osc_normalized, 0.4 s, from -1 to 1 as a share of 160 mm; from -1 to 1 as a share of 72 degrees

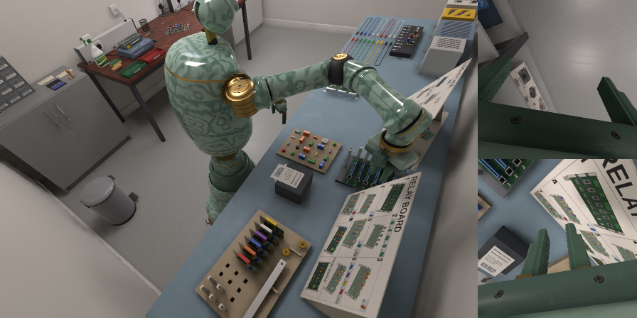R 294 -639 1078, 1 0 -100, 4 -100 1, 22. L 398 105 706, 0 0 -100, 0 100 0, 110. Base. Camera -166 -869 1697, 16 62 -77, 89 -42 -15

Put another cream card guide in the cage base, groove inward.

[-0.579, -0.013, -0.067, 0.002, 0.002, -0.149, 0.60, 0.000, 0.000, 0.000, 0.000, 0.000, 0.000, -1.00, 0.000, 0.000, 0.000]
